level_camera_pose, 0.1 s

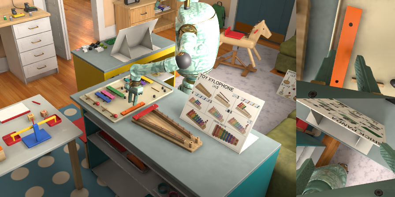R 64 744 2485, -41 91 5, 10 -1 99, 110. L -96 1067 1583, -14 98 -12, -69 -1 72, 33. Base. Camera 1127, 0 55 84, 100 0 0
R516686871459591505510499599110 L476767646486598488431499572033 B500500500

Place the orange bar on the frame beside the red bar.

L475767645484598487431499573033
